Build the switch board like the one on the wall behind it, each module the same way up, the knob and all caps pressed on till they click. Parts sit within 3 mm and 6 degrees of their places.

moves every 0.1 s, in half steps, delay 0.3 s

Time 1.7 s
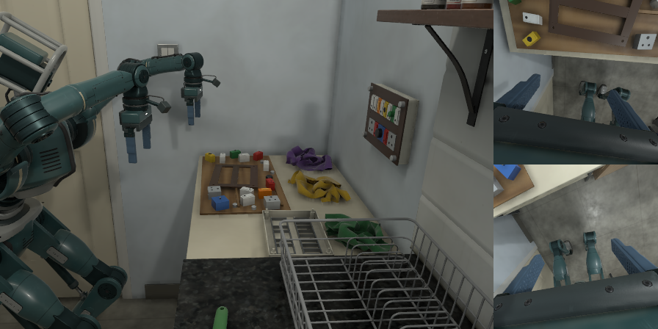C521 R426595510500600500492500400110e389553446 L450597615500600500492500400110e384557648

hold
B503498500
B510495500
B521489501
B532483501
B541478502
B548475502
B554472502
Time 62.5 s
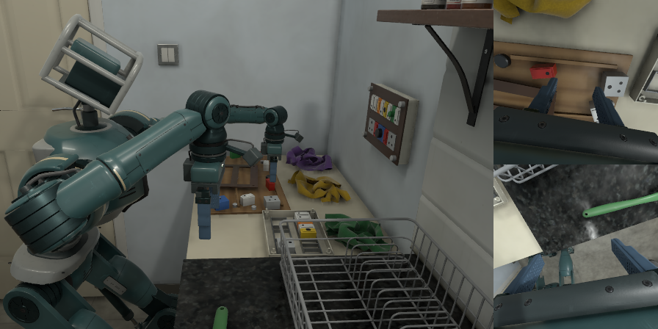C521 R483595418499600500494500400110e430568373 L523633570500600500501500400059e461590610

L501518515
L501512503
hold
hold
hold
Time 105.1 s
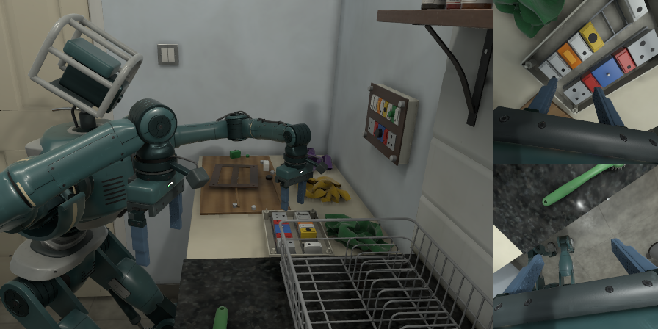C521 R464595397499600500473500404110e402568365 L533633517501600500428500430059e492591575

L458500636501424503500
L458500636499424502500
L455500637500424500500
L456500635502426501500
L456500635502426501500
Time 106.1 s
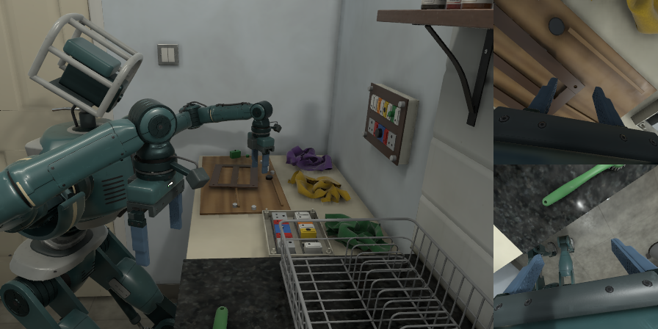C521 R463595397499600500473500404110e402568365 L511633588500600500555500416059e447594619

L457500633502426501500
L457500633502426501500
L457500633502426501500
L459500632502426501500
L461500628502430501500
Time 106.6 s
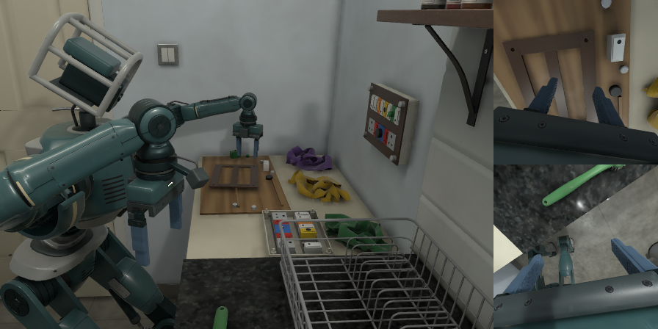C521 R464595397499600500473500404110e402568365 L500633623500600500596500470059e427595624

L462500620503434499500e504502501
L468506597503446499500e510502502
L478514571502460501500e513500500
L492518540502480501500e510498502
L498518516502492501500e502502501
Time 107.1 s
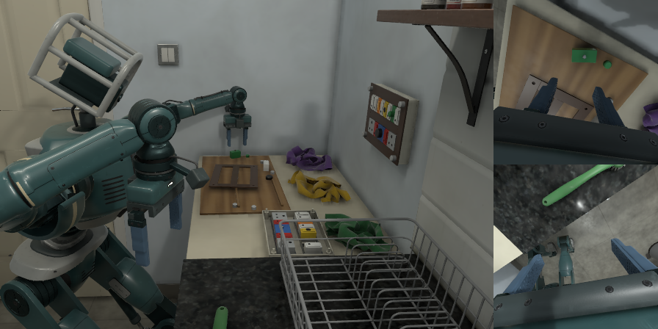C521 R463595397499600500473500404110e402568365 L489634657500600499594500534059e423595624

L501510503
L500504500
hold
hold
hold
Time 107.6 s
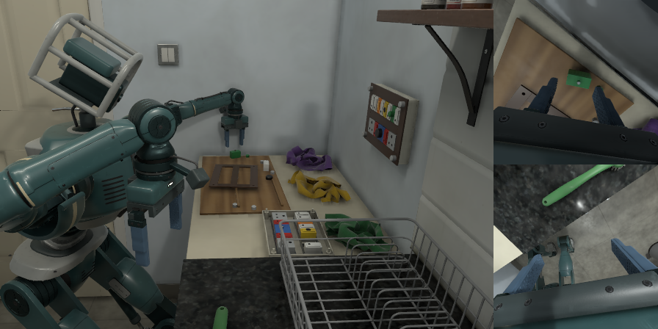C521 R463595397499600500473500404110e402568365 L487637664500600500588500547059e425595624

L504508501
L506520502
L506536502500498500500
L505542504
L503536503
L502522501501500498460
L500510500501500498460
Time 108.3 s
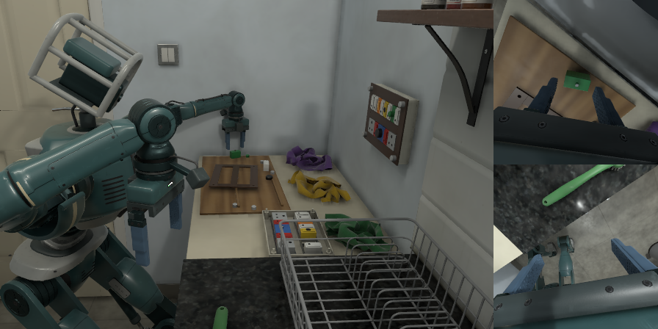C521 R464595397499600500473500404110e402568365 L488641664499600500588500547059e425595624

L498504499500500500460
L500502500500500500460
L500502500500500500490
L500502500500500500490
L500502500500500500490
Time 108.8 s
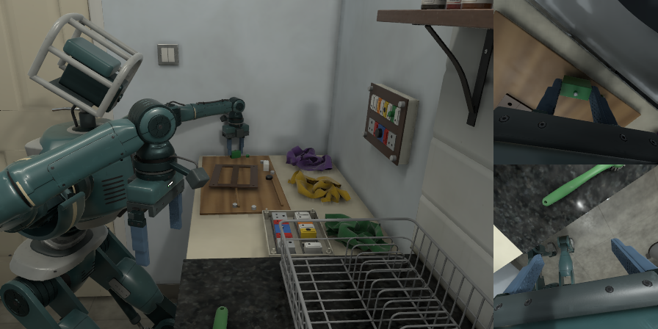C521 R463595397499600500473500404110e402568365 L488647665500600500588500547044e425595624

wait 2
L500488500
L500472500
L501450498500502500500
L504436489499506502500
L513438464499520502500
L523452434500538500500
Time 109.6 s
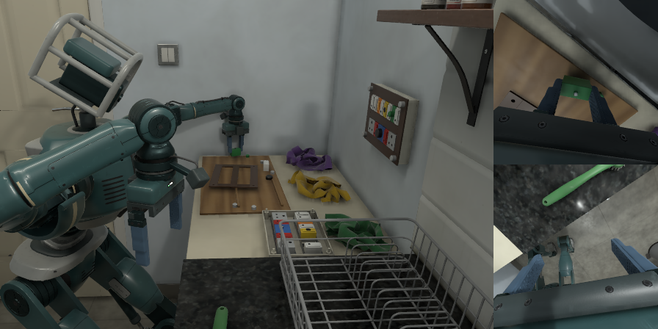C521 R463595397499600500473500404110e402568365 L488643665500600500588499547044e425595624

L533472401498556499500
Re500498500 L539488378498570499500e498508499
L543498367497576501500
L546500366497578501500
L544502365497578501500
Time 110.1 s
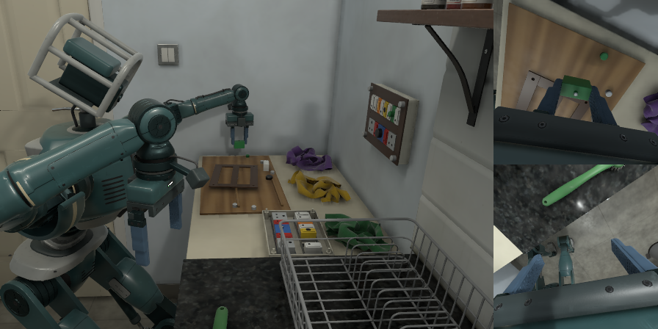C521 R463595397499600500473500404110e402568365 L493631649500600501599500517044e424594624

L545502363498578499500
L545502363498578499500
L547502364497578501500
L546500366497576501500
L544500365498576499500
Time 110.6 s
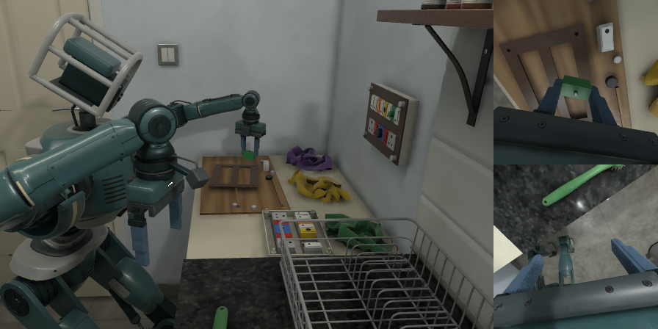C521 R463595397499600500473500404110e402568365 L504630613500600501586500449044e430594623

L544500365498578499500
L544500365500578500500
L544502365500576500500e595492446
L543502367498576499500e594488437
L543500367498576499500e591488429
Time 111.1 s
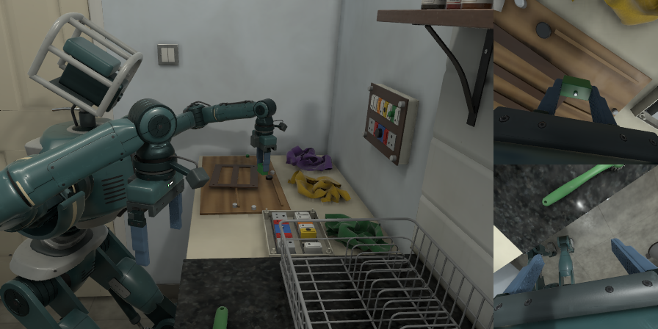C521 R463595397499600500473500404110e402568365 L516630577500600500531500405044e451593618

L543500367498576499500
L543500367500578500500
L543500367500578500500
L544500365498576499500
L544500365498576499500
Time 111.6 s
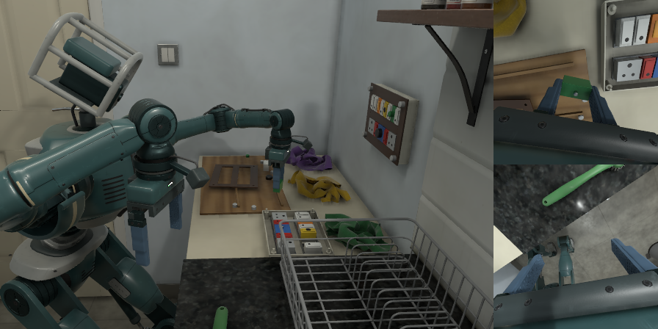C521 R464595397499600500473500404110e402568365 L527631542500600500462500407044e476591600

L543500367498578499500e551488374
L543500369499576497500e540486370
L541502379499570497500e526488373
L535508396499560497500
L526516424498544499500
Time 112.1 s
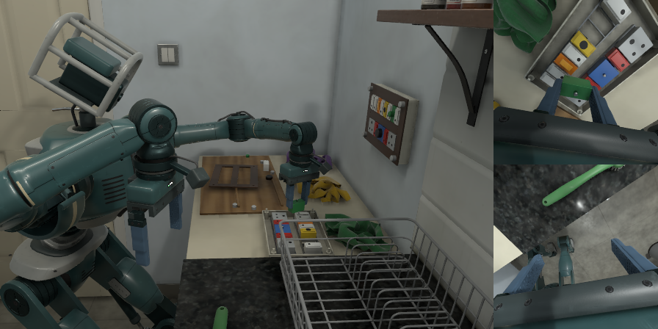C521 R464595397499600500473500404110e402568365 L538631507499600500411499454044e494590570

L519524449498530499500
L511528476501516498500
L505524491501506498500
hold
hold
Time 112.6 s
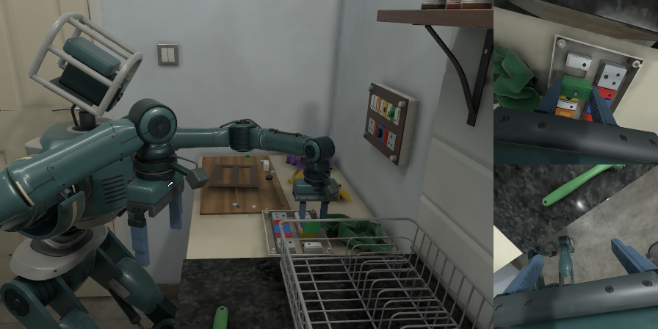C521 R463595397499600500473500404110e402568365 L545635485499600500400499496044e497589543

hold
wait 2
L500514500
L500528500
L500542500
L500544500
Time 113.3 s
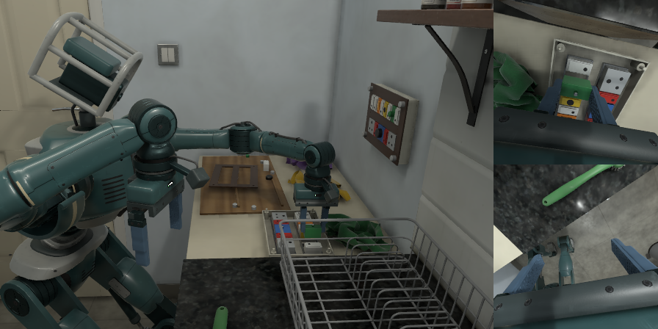C521 R463595397499600500473500404110e402568365 L545637484500600500400500497044e497591542

L498538499
L500526500
L500514500
hold
hold
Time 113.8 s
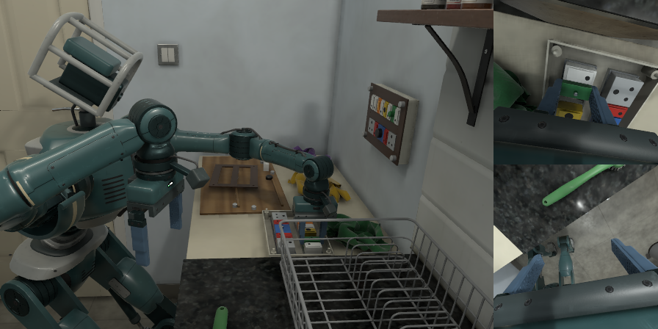C521 R464595397499600500473500404110e402568365 L545647484500600500400500496044e497596542

L500504500500500500511
hold
hold
hold
L500496500
L500486500
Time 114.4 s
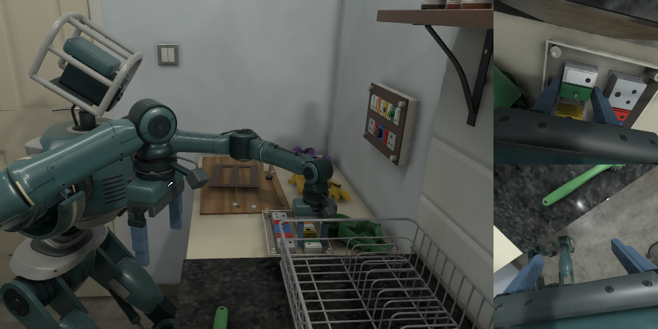C521 R464595397499600500473500404110e402568365 L545648484500600500400500496055e497597543

L500472500
L499452504
L498440512500496500504e501466509
L493444542500488500500e502468541
L487460576499478502500e496480580
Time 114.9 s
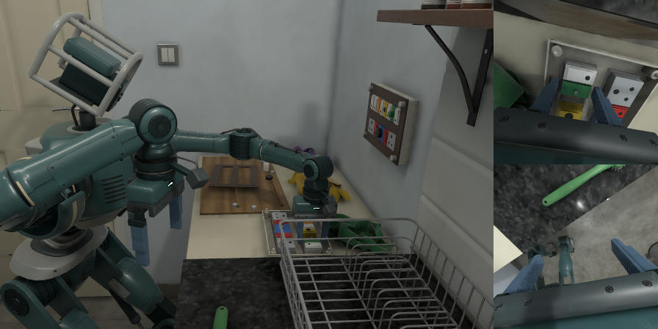C521 R464595397499600500473500404110e402568365 L545645484500600500400500496055e497595543

L482480611499468502500
L478494628502462501500
L475496636502460501500
L474500638500458500500
L476502638499458502500
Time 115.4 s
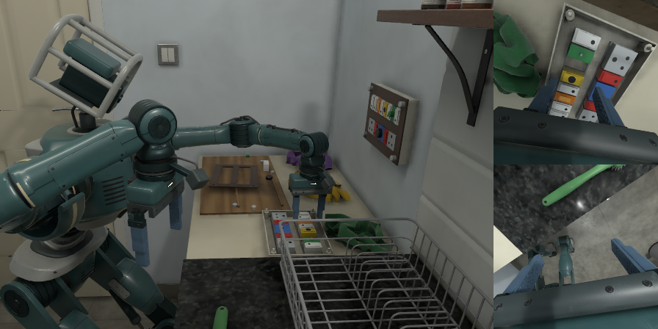C521 R464595397499600500473500404110e402569365 L543634499500600500402500482059e496590558

L476502638499460502500e445502601
L475500636502460501500e437496594
L475500636502460501500
L474500638502460501500
L476498638500460500500
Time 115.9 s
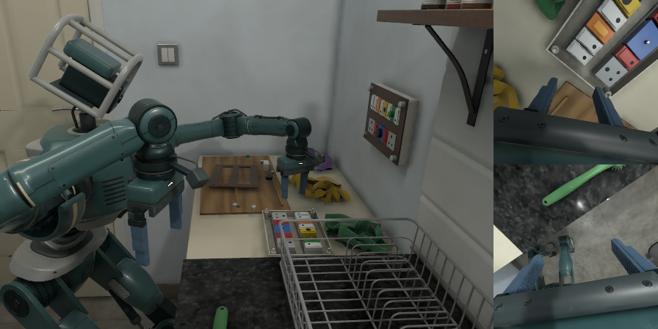C521 R464595397499600500473500404110e402568365 L536633535500600499415500447059e485592589

L476500638500460500500
L477500636500460500500
L475500636502460501500
L475500636502460501500
L475500636500460500500
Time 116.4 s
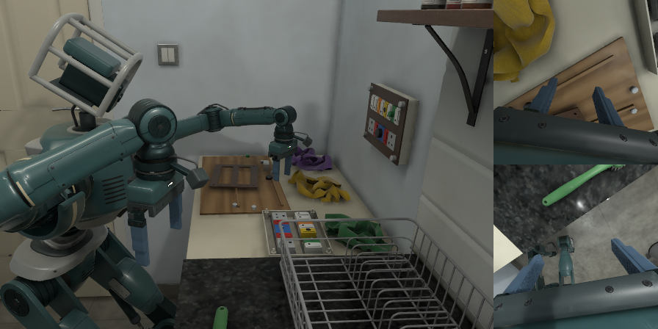C521 R463595397499600500473500404110e402568365 L530633571501600500440500420059e466593609

L475500636500460500500
L476500632502460501500
L479500620502464501500
L483508596502472501500
L487514570500480500500
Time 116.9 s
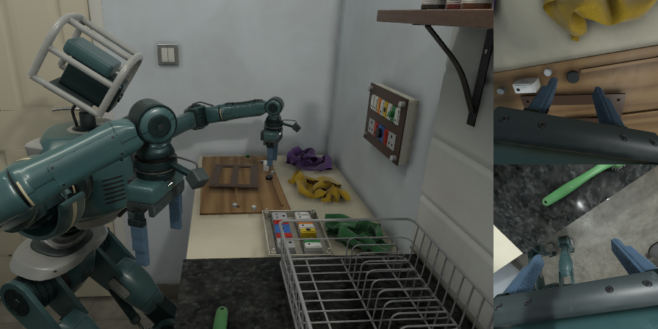C521 R463595397499600500473500404110e402568365 L524633607500600499473500404059e451594618

L493518540500488500500
L498518516
L499512502
L500504500
L500500500
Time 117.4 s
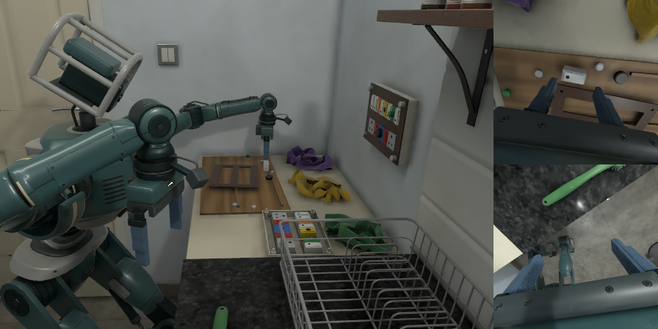C521 R463595397499600500473500404110e402568365 L520636630500600499496499400059e447594619

hold
hold
hold
L502510501
L504520501500498500500
L504534501
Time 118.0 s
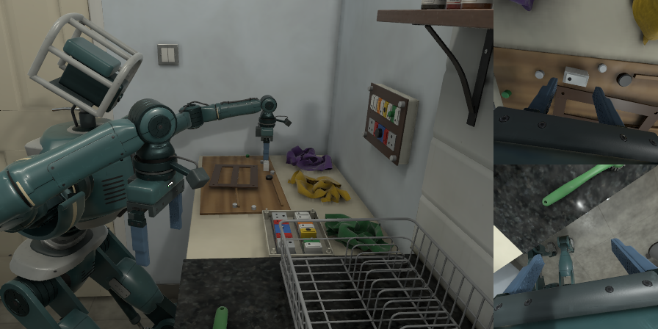C521 R463595397499600500473500404110e402568365 L520637630500600500496500400059e446594619

L503540499
L500534500
L500522500500500500460
L500510500500500500460
L500504500502500501460
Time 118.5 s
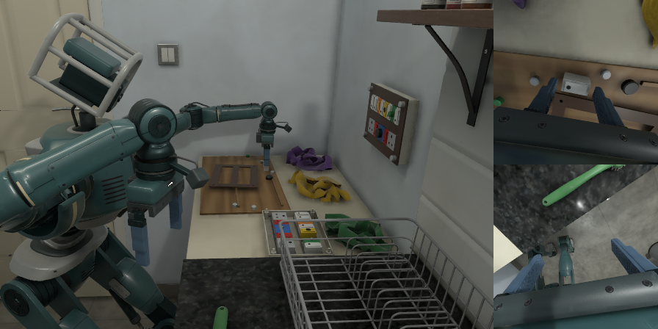C521 R464595397499600500473500404110e402568365 L521645630500600499497499400059e447594619

L500502500500500500460
L500502500500500500490
L500502500500500500490
L500502500500500500490
hold
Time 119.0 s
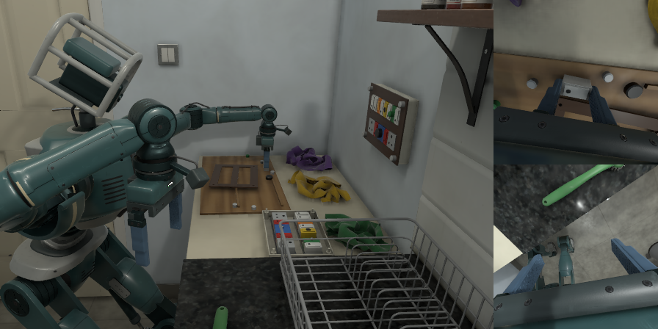C521 R463595397499600500473500404110e402568365 L521647630500600499497499400044e446595619

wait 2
L500490500
L500474500
L501450498500498500500
L504434491500496500500
L508438462500488500500
L514454428500478500500
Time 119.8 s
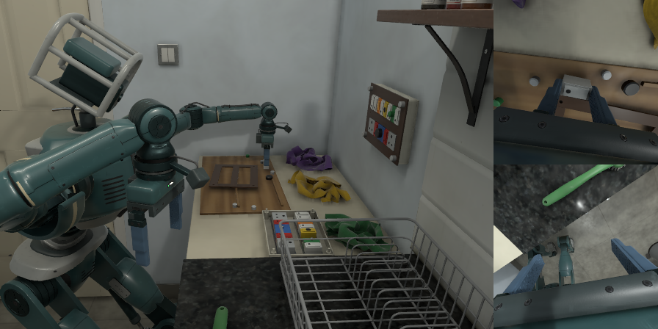C521 R464595397499600500473500404110e402568365 L521643631500600500498500400044e446594619

L520474396502466501500
L523488374500458500500e528496487
Re498500499 L525498364500454500500e536492484
L526500362498454499500
L525500364498454499500
